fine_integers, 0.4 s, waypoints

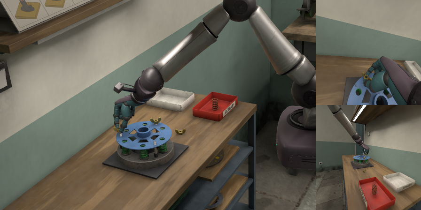R 679 79 961, 21 24 -95, 74 -68 0, 4, tips 16 34 124, 16 61 125, 7 44 66, -10 41 59, -21 40 54. Camera 80 1542 1815, 27 -85 -44, -96 -26 -8
67935,7940,96050,-27249,-11956,-4446,373,1581,3352,12383,1603,6054,12537,676,4397,6610,-998,4138,5924,-2108,4037,5357

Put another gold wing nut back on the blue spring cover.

67747,7860,95853,-27249,-11945,-4437,23,1628,3865,12235,1673,5516,12392,669,4395,6596,-1046,4108,5885,-2050,4031,5358
